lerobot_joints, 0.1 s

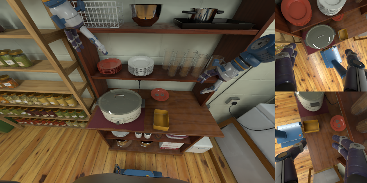R joints 163 32 87 -3 -65 -1, 568 -324 382, 20 42 -88, 97 -22 12, 69, tips 0 -48 146, 12 37 147, -12 37 147. L joints 172 6 72 6 -82 64, 550 225 567, 28 -19 -94, -41 -91 6, 126, tips 0 75 145, 12 -74 147, -12 -74 147. Torso joints 789. Camera 162 5 705, 72 4 -69, 6 -100 0
{"right_j1.pos": 162.7, "right_j2.pos": 32.2, "right_j3.pos": 86.6, "right_j4.pos": -3.5, "right_j5.pos": -65.2, "right_j6.pos": -0.5, "right_grip.pos": 54, "right_thumb_x.pos": 0.0, "right_thumb_y.pos": -48.3, "right_thumb_z.pos": 145.6, "right_index_x.pos": 11.5, "right_index_y.pos": 37.3, "right_index_z.pos": 146.6, "right_middle_x.pos": -11.5, "right_middle_y.pos": 37.3, "right_middle_z.pos": 146.6, "left_j1.pos": 171.8, "left_j2.pos": 5.6, "left_j3.pos": 72.3, "left_j4.pos": 5.8, "left_j5.pos": -82.4, "left_j6.pos": 64.4, "left_grip.pos": 100, "left_thumb_x.pos": 0.0, "left_thumb_y.pos": 75.1, "left_thumb_z.pos": 145.4, "left_index_x.pos": 11.5, "left_index_y.pos": -74.1, "left_index_z.pos": 146.5, "left_middle_x.pos": -11.5, "left_middle_y.pos": -74.1, "left_middle_z.pos": 146.5, "t1.pos": 789.4}

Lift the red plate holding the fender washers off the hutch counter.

{"right_j1.pos": 158.4, "right_j2.pos": 33.9, "right_j3.pos": 91.0, "right_j4.pos": -2.3, "right_j5.pos": -56.6, "right_j6.pos": -11.4, "right_grip.pos": 40, "right_thumb_x.pos": 0.0, "right_thumb_y.pos": -39.3, "right_thumb_z.pos": 145.6, "right_index_x.pos": 11.5, "right_index_y.pos": 25.3, "right_index_z.pos": 146.6, "right_middle_x.pos": -11.5, "right_middle_y.pos": 25.3, "right_middle_z.pos": 146.6, "left_j1.pos": 171.8, "left_j2.pos": 5.6, "left_j3.pos": 72.3, "left_j4.pos": 5.8, "left_j5.pos": -82.4, "left_j6.pos": 64.4, "left_grip.pos": 100, "left_thumb_x.pos": 0.0, "left_thumb_y.pos": 75.1, "left_thumb_z.pos": 145.4, "left_index_x.pos": 11.5, "left_index_y.pos": -74.1, "left_index_z.pos": 146.5, "left_middle_x.pos": -11.5, "left_middle_y.pos": -74.1, "left_middle_z.pos": 146.5, "t1.pos": 789.4}
